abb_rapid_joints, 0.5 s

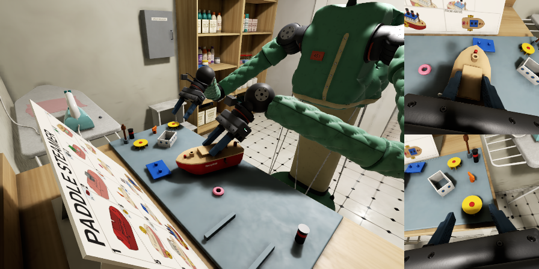R joints 32 39 -29 117 -152 77 33, 828 -252 962, 74 11 -66, 15 -99 0, 68. L joints 53 30 -54 104 -153 73 43, 910 54 977, 74 -18 -65, -25 -97 -1, 40. Torso joints 685. Camera 1235 442 1300, -53 -70 -48, -80 60 1
T_ROB_R: MoveAbsJ [32.0,39.3,-29.4,117.0,-151.8,77.4,32.7], vmax, fine, tool0;
T_ROB_R: g_MoveTo 67.8;
T_ROB_L: MoveAbsJ [53.5,29.5,-54.4,103.7,-153.1,73.5,42.9], vmax, fine, tool0;
T_ROB_L: g_MoveTo 39.9;
Set_torso [685.4];

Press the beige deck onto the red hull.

T_ROB_R: MoveAbsJ [32.0,39.3,-29.4,116.9,-151.8,77.3,32.7], vmax, fine, tool0;
T_ROB_L: MoveAbsJ [52.8,28.2,-54.7,103.0,-156.9,75.8,46.6], vmax, fine, tool0;
T_ROB_L: g_MoveTo 30.2;
